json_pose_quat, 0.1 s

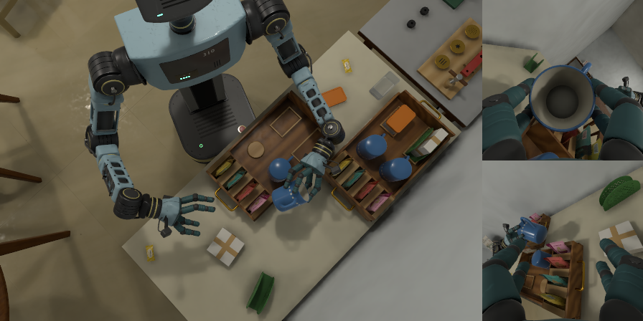R 522 -158 1013, 49 75 -44, 41 -65 -64, 100, tips 19 -58 131, 19 58 131, -19 58 131, -19 -58 131. L 562 145 972, 60 -80 -9, -50 -45 74, 67, tips 19 41 131, 19 -42 131, -19 -42 131, -19 41 131. Base. Camera 552 -34 2021, -14 5 -99, 38 93 -1
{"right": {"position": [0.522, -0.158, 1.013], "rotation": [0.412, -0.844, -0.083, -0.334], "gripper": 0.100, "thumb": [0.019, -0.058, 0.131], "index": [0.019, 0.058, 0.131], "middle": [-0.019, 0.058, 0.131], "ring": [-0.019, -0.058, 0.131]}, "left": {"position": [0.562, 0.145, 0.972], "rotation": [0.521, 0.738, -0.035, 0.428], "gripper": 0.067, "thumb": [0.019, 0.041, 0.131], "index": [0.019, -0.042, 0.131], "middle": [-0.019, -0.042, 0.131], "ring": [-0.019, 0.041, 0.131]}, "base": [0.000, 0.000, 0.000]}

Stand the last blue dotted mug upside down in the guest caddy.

{"right": {"position": [0.524, -0.110, 1.016], "rotation": [0.513, -0.789, -0.071, -0.330], "thumb": [0.019, -0.059, 0.131], "middle": [-0.019, 0.059, 0.131], "ring": [-0.019, -0.059, 0.131]}, "left": {"position": [0.550, 0.133, 0.978], "rotation": [0.585, 0.696, 0.049, 0.414], "gripper": 0.052, "thumb": [0.018, 0.029, 0.129], "index": [0.019, -0.023, 0.129], "middle": [-0.019, -0.023, 0.129], "ring": [-0.019, 0.023, 0.129]}}
